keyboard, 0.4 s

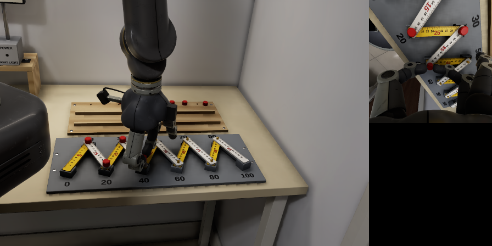R -43 486 663, 1 100 5, 29 -5 96, 11, tips 0 -19 158, 30 111 167, 0 15 160, -30 111 167. Camera 520, 5 50 86, 100 -10 0

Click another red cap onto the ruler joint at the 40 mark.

> f6 x11 thumb 0 4 -3 index 0 -9 6 middle 0 -6 -3 ring 0 -9 6
